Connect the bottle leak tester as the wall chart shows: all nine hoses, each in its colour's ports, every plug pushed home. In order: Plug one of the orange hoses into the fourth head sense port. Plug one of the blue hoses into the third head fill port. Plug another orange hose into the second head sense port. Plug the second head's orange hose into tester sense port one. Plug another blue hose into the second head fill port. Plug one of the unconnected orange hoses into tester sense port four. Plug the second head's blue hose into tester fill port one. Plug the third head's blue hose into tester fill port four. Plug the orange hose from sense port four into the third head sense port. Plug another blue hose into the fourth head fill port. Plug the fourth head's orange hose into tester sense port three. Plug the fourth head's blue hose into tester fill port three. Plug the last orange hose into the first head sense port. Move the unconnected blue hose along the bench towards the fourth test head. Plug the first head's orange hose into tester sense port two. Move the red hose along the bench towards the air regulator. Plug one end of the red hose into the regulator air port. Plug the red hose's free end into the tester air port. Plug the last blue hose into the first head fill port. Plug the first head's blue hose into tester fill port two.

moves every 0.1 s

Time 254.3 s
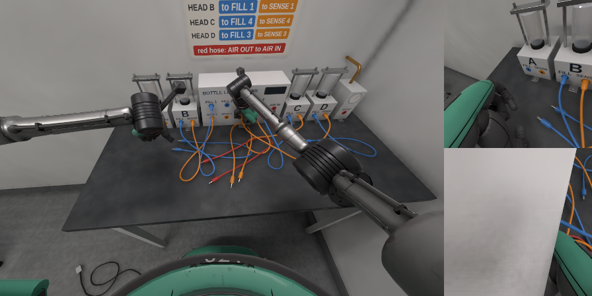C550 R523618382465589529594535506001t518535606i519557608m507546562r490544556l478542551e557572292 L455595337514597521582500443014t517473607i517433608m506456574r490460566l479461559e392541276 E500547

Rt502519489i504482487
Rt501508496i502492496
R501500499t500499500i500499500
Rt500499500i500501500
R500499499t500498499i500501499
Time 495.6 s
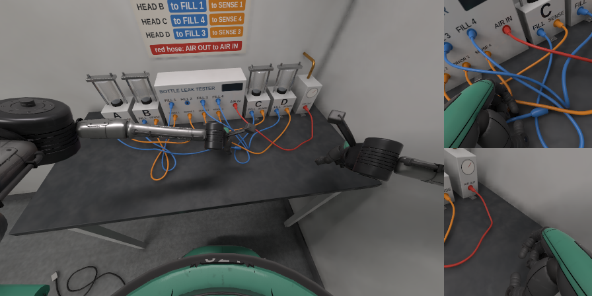C550 R584603320481593532587501549013t517527607i517567608m506543575r490540566l479539559e631537235 L510624348524597503512500401002t518466604i519441606m507457573r490460565l479461559e423549297 E500547

L501511501
L501510500t500504502
L505505501i499498501
L511502501
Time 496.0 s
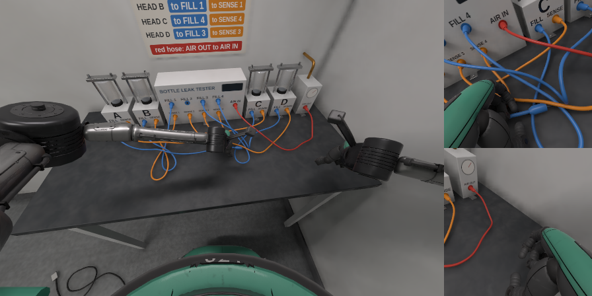C550 R584603320481593532587501549013t517527607i517567608m506543575r490540566l479539559e631537235 L511627348524597503512500401008t517470607i518436608m507457574r490460566l479461559e425551297 E500547

L515500501i500499500m499500501
L516500501
L514500501
L511499502
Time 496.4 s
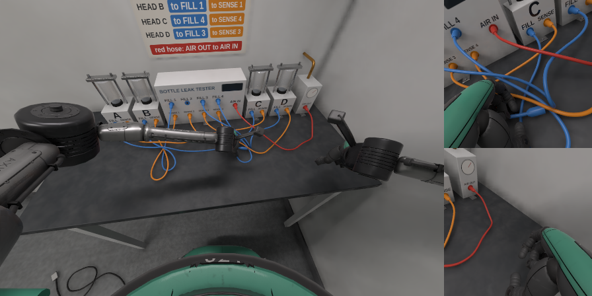C550 R584603320481593532587501549013t517527607i517567608m506543575r490540566l479539559e631537235 L517627349524597503512500401009t517470607i518436608m506457574r490460566l479461559e430553299 E500547

L507499501
Li500501500
hold
hold
